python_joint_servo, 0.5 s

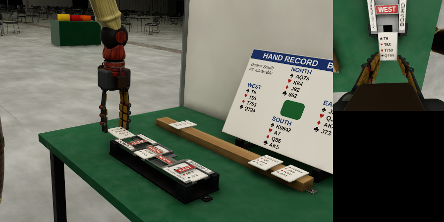R joints 2 25 41 93 0 21 89, 539 -19 924, 0 0 -100, -100 2 0, 56. Torso joints 388. Base. Camera -21 -907 1290, 63 72 -29, 76 -65 4
arm.servo_j([0.040, 0.442, 0.708, 1.624, 0.002, 0.365, 1.546])
arm.gripper.move(0.056)
torso.move(0.388)
base.move(0.000, 0.000, 0.000)

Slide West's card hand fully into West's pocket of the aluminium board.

arm.servo_j([0.064, 0.446, 0.708, 1.621, -0.002, 0.364, 1.524])
arm.gripper.move(0.050)
